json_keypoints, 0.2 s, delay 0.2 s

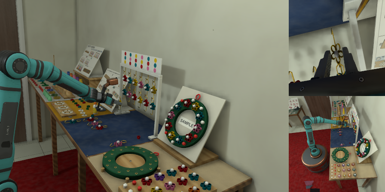R 831 271 105, 94 1 -35, -1 100 0, 26. Base. Camera 91 -1139 601, 54 80 -26, 84 -54 6
{"arm": {"points": [718.8, 269.2, 146.8, 831.4, 247.8, 104.7, 830.9, 293.6, 104.9]}, "base": [0.0, 0.0, 0.000]}

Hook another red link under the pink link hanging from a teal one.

{"arm": {"points": [723.1, 271.7, 146.3, 835.7, 250.2, 105.1, 835.8, 292.0, 104.8]}, "base": [0.2, -0.1, 0.000]}
